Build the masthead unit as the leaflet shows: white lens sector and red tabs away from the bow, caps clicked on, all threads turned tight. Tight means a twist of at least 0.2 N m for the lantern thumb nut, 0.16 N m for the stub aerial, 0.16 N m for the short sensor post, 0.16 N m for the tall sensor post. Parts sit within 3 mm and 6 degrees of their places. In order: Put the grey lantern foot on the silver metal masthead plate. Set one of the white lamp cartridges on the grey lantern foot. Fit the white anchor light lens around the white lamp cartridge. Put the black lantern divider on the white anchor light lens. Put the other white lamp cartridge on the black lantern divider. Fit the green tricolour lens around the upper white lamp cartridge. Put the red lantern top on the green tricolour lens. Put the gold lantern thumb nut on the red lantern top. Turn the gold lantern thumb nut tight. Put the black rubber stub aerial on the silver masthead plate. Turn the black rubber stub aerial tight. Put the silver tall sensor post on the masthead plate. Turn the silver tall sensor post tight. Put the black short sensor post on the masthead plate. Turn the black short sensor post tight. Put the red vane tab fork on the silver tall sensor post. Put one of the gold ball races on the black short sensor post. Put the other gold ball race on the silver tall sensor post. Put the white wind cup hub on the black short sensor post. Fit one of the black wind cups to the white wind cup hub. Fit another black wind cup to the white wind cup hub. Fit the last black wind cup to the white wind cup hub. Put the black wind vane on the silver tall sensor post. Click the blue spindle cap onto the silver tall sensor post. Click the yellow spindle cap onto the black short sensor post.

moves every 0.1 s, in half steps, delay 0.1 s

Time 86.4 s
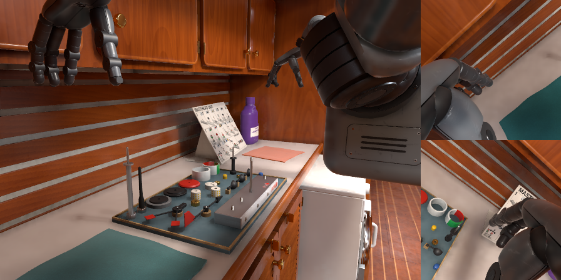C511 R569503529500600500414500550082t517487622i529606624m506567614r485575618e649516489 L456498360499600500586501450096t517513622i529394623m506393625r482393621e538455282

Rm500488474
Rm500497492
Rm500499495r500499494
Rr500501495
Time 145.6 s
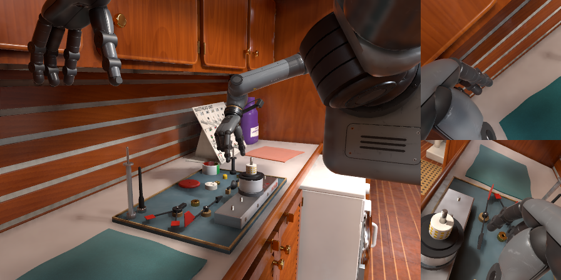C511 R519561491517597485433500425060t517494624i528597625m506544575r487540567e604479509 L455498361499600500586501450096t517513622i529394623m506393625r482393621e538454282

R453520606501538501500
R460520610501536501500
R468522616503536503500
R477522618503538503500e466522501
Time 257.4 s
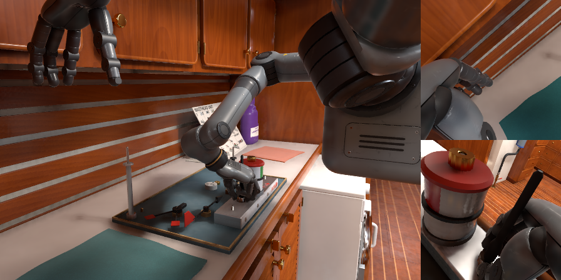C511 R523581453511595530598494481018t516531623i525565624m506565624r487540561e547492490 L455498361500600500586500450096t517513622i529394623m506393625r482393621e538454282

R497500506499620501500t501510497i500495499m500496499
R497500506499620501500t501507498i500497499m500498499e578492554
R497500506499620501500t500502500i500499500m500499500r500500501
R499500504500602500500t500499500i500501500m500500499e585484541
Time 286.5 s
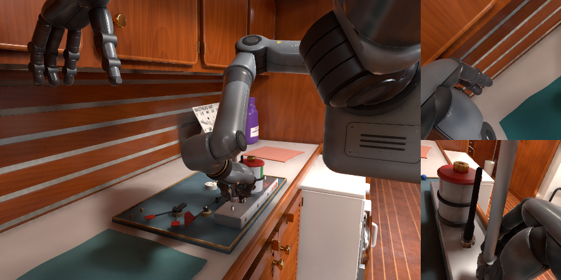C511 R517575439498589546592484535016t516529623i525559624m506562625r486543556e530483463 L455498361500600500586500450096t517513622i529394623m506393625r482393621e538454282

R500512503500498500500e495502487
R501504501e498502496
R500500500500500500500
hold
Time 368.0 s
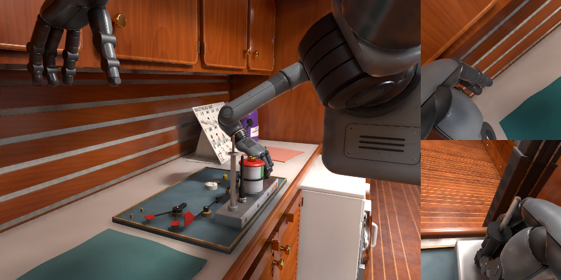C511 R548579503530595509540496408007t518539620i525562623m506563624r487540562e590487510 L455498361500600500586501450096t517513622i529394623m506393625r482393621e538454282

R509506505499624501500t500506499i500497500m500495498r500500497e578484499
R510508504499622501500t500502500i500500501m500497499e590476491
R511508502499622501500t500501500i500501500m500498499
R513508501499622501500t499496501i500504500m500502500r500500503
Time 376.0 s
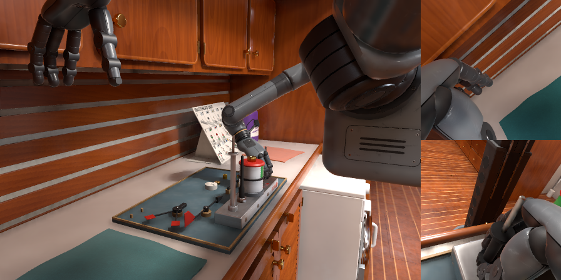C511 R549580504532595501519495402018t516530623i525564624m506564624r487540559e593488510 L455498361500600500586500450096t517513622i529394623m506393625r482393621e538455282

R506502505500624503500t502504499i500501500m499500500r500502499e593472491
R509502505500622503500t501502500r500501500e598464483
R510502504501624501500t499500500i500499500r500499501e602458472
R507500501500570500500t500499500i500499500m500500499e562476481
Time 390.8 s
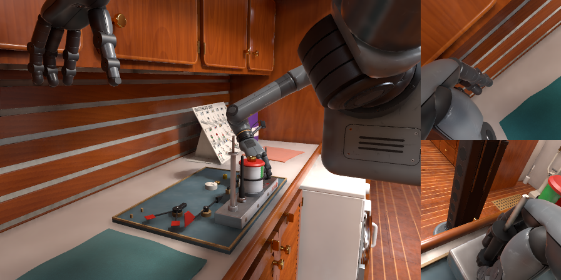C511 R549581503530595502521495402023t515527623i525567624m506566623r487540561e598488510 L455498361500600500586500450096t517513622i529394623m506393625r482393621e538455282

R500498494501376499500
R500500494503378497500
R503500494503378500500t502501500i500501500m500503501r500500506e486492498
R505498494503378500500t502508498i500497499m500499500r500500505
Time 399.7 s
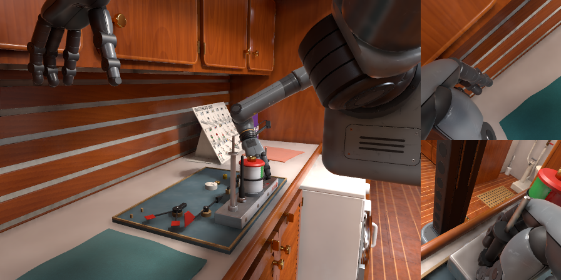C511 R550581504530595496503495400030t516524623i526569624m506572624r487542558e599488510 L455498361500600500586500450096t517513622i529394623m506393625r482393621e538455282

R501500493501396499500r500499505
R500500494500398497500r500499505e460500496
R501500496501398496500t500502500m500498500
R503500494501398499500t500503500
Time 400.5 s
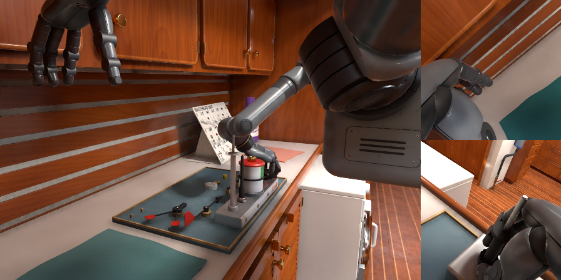C511 R549581503510595530599495484023t517529622i526569624m506567623r487540565e588489510 L455498360500600500586500450096t517513622i529394623m506393625r482393621e538455282

R500502500t500496501i500500501m500503501r500500501
Rt500496501i500500501m500502501
R500500500500502500500i500497501
R500502500500504500500i499495500
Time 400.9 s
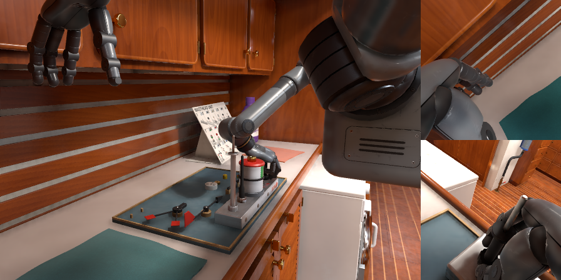C511 R549582503509595530599495486025t517527623i525568625m506568624r487540566e589489510 L455498361500600500586500450096t517513622i529394623m506393625r482393621e538455282

Ri499494500
R499500501500504500500t501516496i499492497m500493498r500500498
R497500500500522500500t503531489i499486495m500486495r500500497
R496500502500542500500t505539482i498480492m500482492
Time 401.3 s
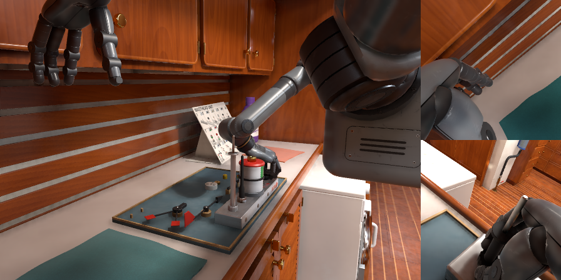C511 R550582503510595530598495483020t517528623i525564625m506566624r487540567e589490510 L456498361499600500586501450096t517513622i529394623m506393625r482393621e538455282

R497500500500552500500t504531487i499483494m500486494r500500497
R500500500500554500500t506528488i499484494m500487494r500500497e497500500
R499500499500554500500t508532486i499482493m500484493r500500497
R499500499500550500500t509535483i498481492m500482492r500500497
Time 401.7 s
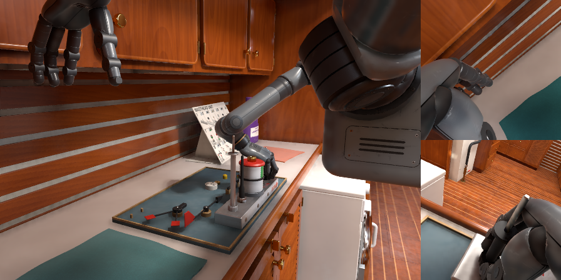C511 R549582504520595525587495451016t513532622i525563624m506566624r487540563e588490510 L455498361500600500586500450096t517513622i529394623m506393625r482393621e538455282

R500498497500486500500t510534484r500500497 L500500497
hold
Rr500501498
hold
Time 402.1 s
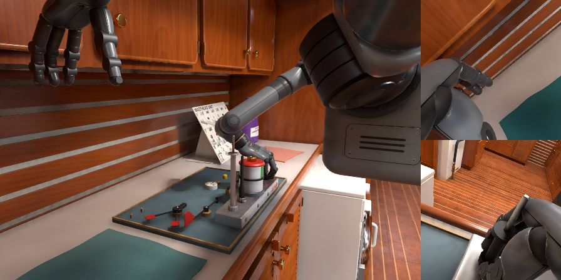C511 R549582504521595524585494448016t515532623i525563624m506565624r487540559e588490510 L455498361500600500586500450096t517513622i529394623m506393625r482393621e538454282

hold
R500500503500514500500t508533485i499482493m500484493r500501499
R502500504500526500500t508531486i499483493m500485493 L500500500
R502500504501528501500r500501499
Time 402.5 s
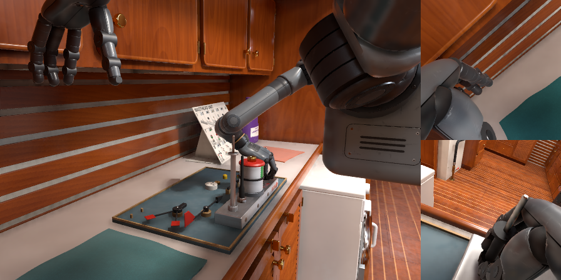C511 R549582504522595524583494445016t515532623i525563624m506565624r487542558e588491510 L455498361500600500586500450096t517513622i529394623m506393625r482393621e538454282

R501500501501526501500t509530487i499484494m500485493
R501500501t511529487
R501500501500506500500
hold
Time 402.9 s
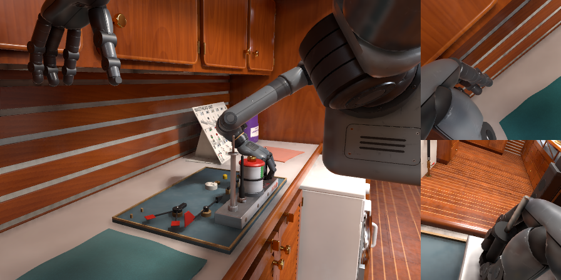C511 R549581504525595520574495433016t513532622i525563624m506566624r486543557e589491510 L455498361500600500586500450096t517513622i529394623m506393625r482393621e538454282

hold
Rt509523492i499488496m500488495
Rt503508498i500496499m500496499
Rt500499500i500501500m500501500
Rt500499500i500501500m500501500
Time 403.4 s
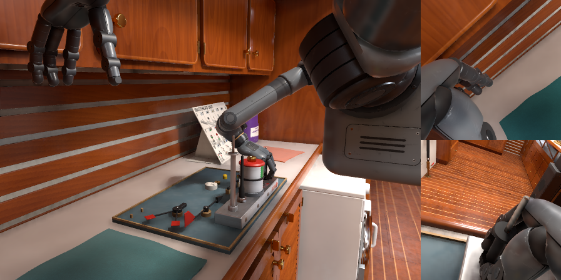C511 R550581504525595520573495432018t513531622i525564624m506567624r486543557e589491510 L455498361500600500586500450096t517513622i529394623m506393625r482393621e538454282

Rt501499500i500501500m500501500
Rt501498500i500502500m500502500
Rt501493500i501506500m500505500r500499501
Rt503490501i501509500m500508500r500499505
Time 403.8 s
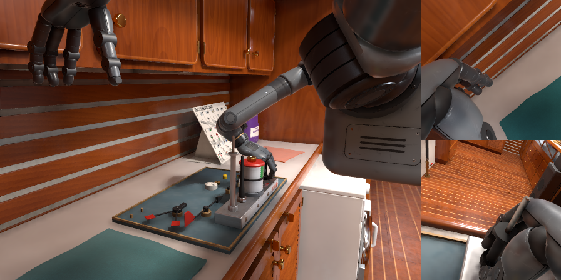C511 R550581504525595520573495432023t513528623i525566624m506569625r486543557e590491510 L455498361500600500586500450096t517513622i529394623m506393625r482393621e538454282

Rt503493501i501506500m500506500r500499505
Rm500501500r500499505
Rt501500500m500498500r500499505
Rr500499504
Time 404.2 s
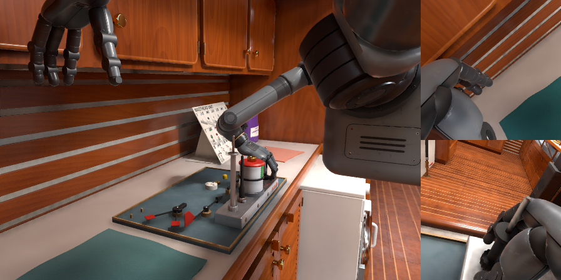C511 R550581504525595520573495432038t516520623i526573624m506575625r487541563e590491510 L455498361500600500586500450096t517513622i529394623m506393625r482393621e538454282

R497496497t501498500i500503500m500502500r500500503
R485476489497498503500
R467454480496496504500m500502500r500500501e489480498
R438446478496496504500e463478493
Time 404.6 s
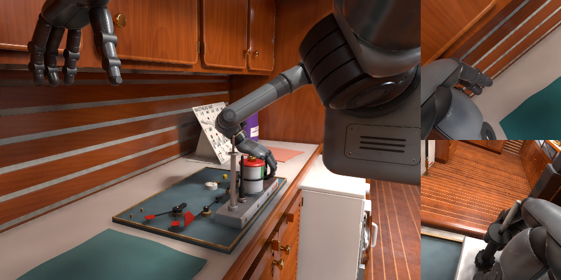C511 R547578503524595519574495432041t517518623i526576625m506576625r487541566e590490510 L455498361500600500586500450096t517513622i529394623m506393625r482393621e538454282

R412452480495494506500e442494489
R391472491495492506500e422508481
R381492504495492506500
R376504513493492507500
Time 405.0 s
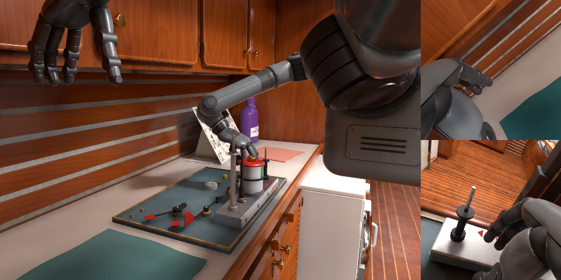C511 R528570500519597517577496436041t517518623i526576625m506576625r487540567e578488507 L455498360499600500586501450096t517513622i529394623m506393625r482393621e538455282

R377510511493492507500
R378516498495492509500
R382516483495492509500
R390516460496492507500e401532404
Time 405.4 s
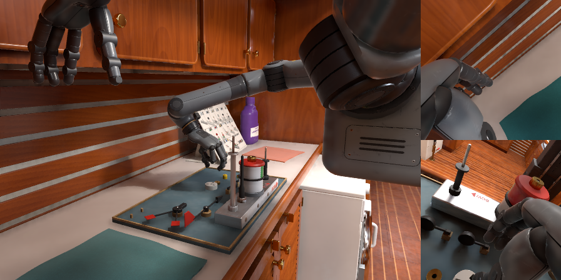C511 R501572500514598512580496441042t517518623i526576624m506576625r487540567e556497497 L455498361499600500586501450096t517513622i529394623m506393625r482393621e538455282

R403516440496492507500e414528395
R422514416495492509500e435522409
R441516399495492509500e458514431
R455516387495492509500e473510453
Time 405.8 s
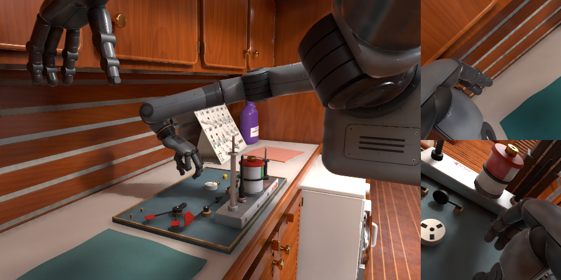C511 R482576485509599507584497445042t517518623i526576624m506576625r487540567e537503476 L455498360500600500586500450096t517513622i529394623m506393625r482393621e538454282

R468514385495492509500e485504472
R474512385493492507500e485502472
R475514389492492506500
R480516404493494504500
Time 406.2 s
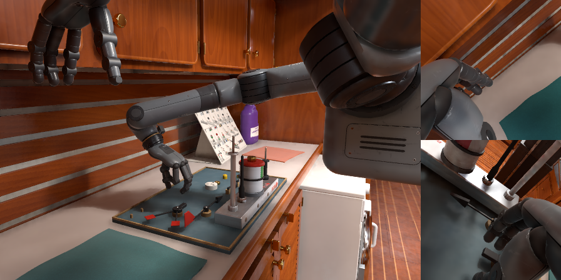C511 R475579461503600504587499450042t517518623i526576624m506576625r487540567e533504467 L455498361500600500586500450096t517513622i529394623m506393625r482393621e538454282

R485514426496496504500
R490510458497498503500
hold
R501500501
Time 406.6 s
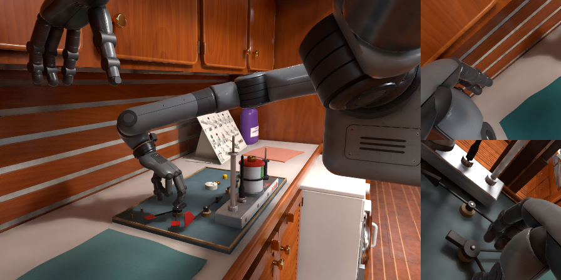C511 R471581447501600501588500453042t517518623i526576624m506576625r487540567e530507460 L455498360500600500586500450096t517513622i529394623m506393625r482393621e538455282

hold
hold
hold
hold
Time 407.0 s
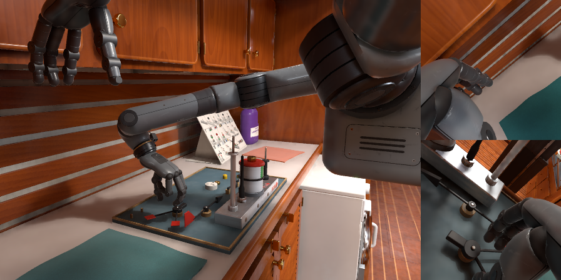C511 R472581448501600501588500453042t517518623i526576624m506576625r487540567e530507460 L455498361500600500586500450096t517513622i529394623m506393625r482393621e538455282

hold
R499500501
hold
hold
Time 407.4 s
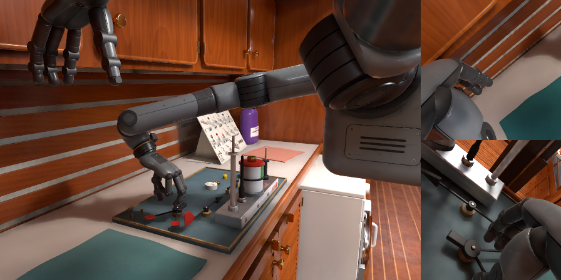C511 R471581448501600501588500453042t517518623i526576624m506576625r487540567e530507459 L455498361500600500586500450096t517513622i529394623m506393625r482393621e538455282

hold
R521514506499498501500
R540528513t500503500i500498500m500497500
R534538516497500500500t500505500i500496500m500495500e520508543
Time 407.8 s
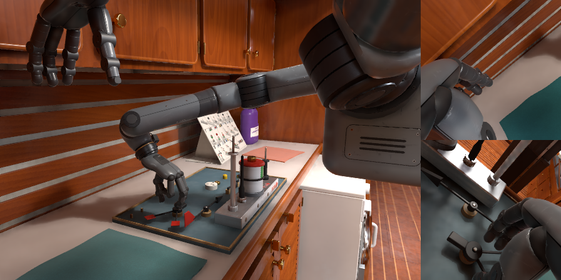C511 R474583448500600501588500453041t517518623i526576624m506576625r487540567e531507462 L455498360500600500586500450096t517513622i529394623m506393625r482393621e538455282

R514536508t500505500i500495500m500495500
R503522500t500504500i500496500m500495500
Rt500504500i500496500m500495500
Ri500496500m500495500
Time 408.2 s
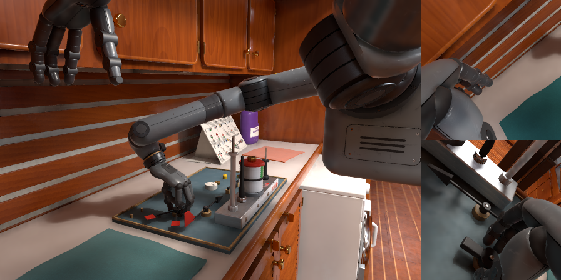C511 R477589450500600499588499453030t517523623i526571624m506570625r487540567e534509467 L455498361500600500586500450096t517513622i529394623m506393625r482393621e538455282

Rt500504500i500496500m500495500
Rt500504500i500496500m500495500
Rt500499500i500496500m500495500
Ri500496500m500500499
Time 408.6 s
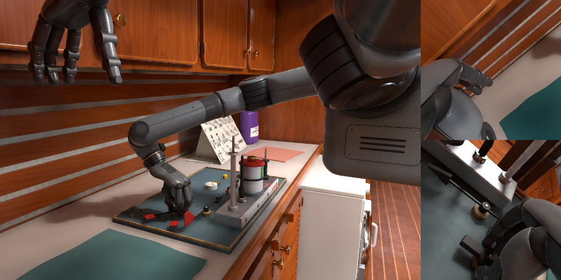C511 R477589450500600499588499453022t517526624i525566625m506564625r487540567e534509467 L455498361500600500586500450096t517513622i529394623m506393625r482393621e538455282

Ri500495500
Rt500507499i500499500m500497499r500500499
Rt501512498i500497499m500494499r500500497
Rt501509498m500495499
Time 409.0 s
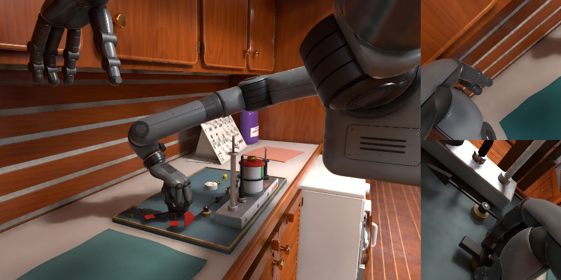C511 R477589450501600499588499453021t517526624i525564625m506564624r487540566e534509467 L455498360500600500586500450096t517513622i529394623m506393625r482393621e538455282

Rt501508498i500496498m500494498r500500497
Rt501510497i500494498m500493497r500500497
R500494500t501510498r500500497
R499486501i500495499r500500497
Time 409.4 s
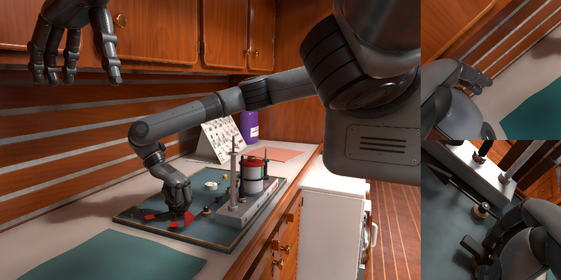C511 R477589450501600499588499453020t517527623i525564624m506563625r487540562e534509467 L455498360500600500586500450096t517513622i529394623m506393625r482393621e538455282

R499478501r500500497
R501474499
R503468491m500494498r500501498
R505462477
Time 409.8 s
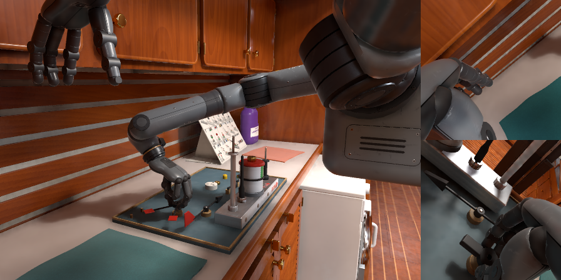C511 R477584449500600499588499453020t517527624i525564624m506563624r487540559e534507469 L455498361500600500586500450096t517513622i529394623m506393625r482393621e538455282

R507456454
R509448432r500501499e502468507
R514440412500498500500e497464500
R518434405t501512497r500501499e496466496
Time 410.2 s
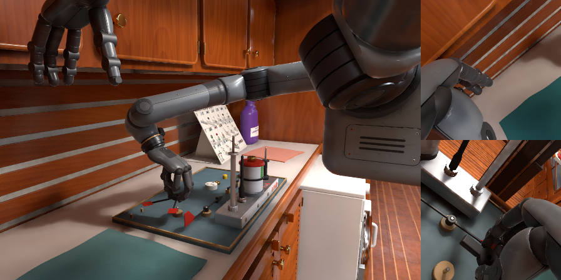C511 R479574438500600500588500453020t517527624i525564624m506563624r487542557e535502472 L455498361500600500586500450096t517513622i529394623m506393625r482393621e538455282

R522430403m500494498e496466493
R527424410t501514496i500494498m500493497e494462495 Le500502500
R540414434t501515496i499493498m500492497e505456513 Le501506499
R555408464e517452532
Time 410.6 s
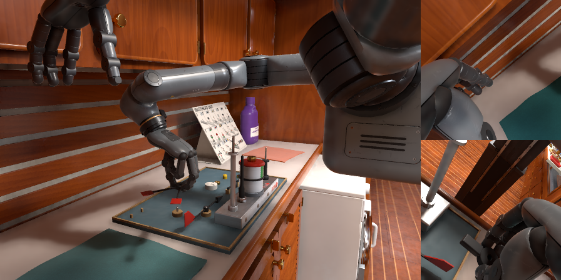C511 R484558418500600500589500454019t517527623i525564624m506563624r486543557e533494470 L455498360500600500586500450096t517513622i529394623m506393625r482393621e538454282

R567408502
R575414534
R574422558
R572430570499498499500e569462570
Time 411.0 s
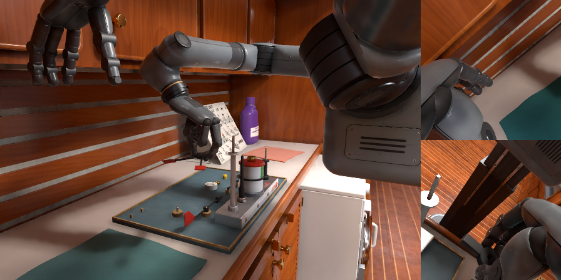C511 R498539420499600500589500454019t517527623i525564624m506562624r486543557e540484481 L455498360500600500586500450096t517513622i529394623m506393625r482393621e538455282

R567438571e573462563
R562446563e570468551
R548460551
R534474537
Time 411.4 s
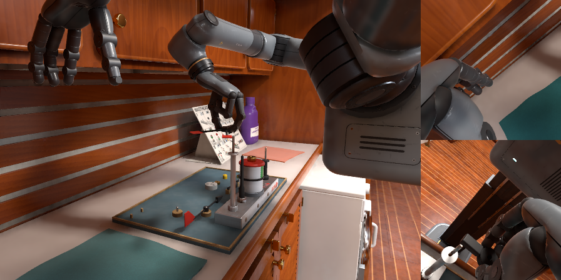C511 R512526434499600499589501455019t517527623i525564624m506562624r486543557e555477494 L455498361500600500586500450096t517513622i529394623m506393625r482393621e538454282

R518488522
hold
hold
hold
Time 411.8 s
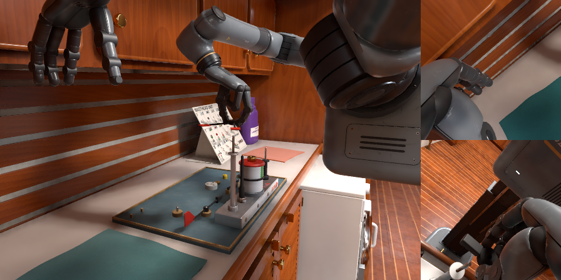C511 R516524437500600499589500455019t517527623i525564624m506562624r486543557e561475498 L455498361500600500586500450096t517513622i529394623m506393625r482393621e538454282

R502512507500492500500
R503526514500484500500
R503532511
R500528506
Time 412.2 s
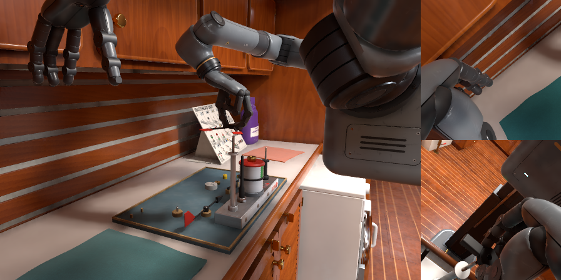C511 R516528439500600499592500461019t517527623i525564624m506562624r486543557e560477498 L455498361500600500586500450096t517513622i529394623m506393625r482393621e538454282

R500516500
hold
R501500499
hold
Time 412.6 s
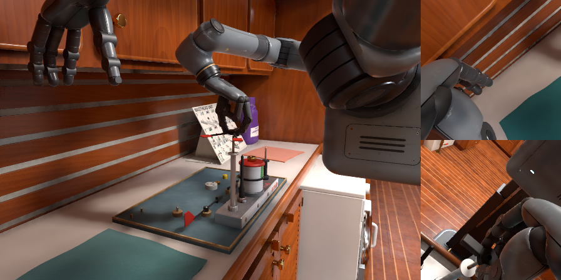C511 R516531439500600499592500461019t517527623i525564624m506562624r486543557e560479498 L455498361500600500586500450096t517513622i529394623m506393625r482393621e538454282

Rm500491496
R499502501
R500504500
R500504500
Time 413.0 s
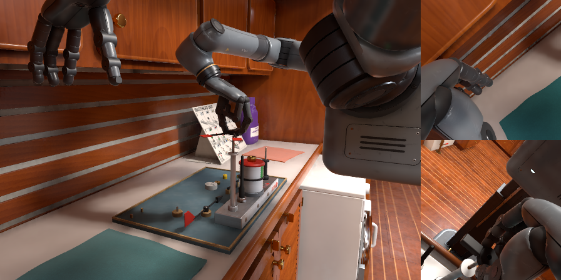C511 R516531439500600499592500461019t517527623i525564624m506562624r486543557e560479498 L455498361500600500586500450096t517513622i529394623m506393625r482393621e538454282

R500504500
R500504500
R501504499
R500504500
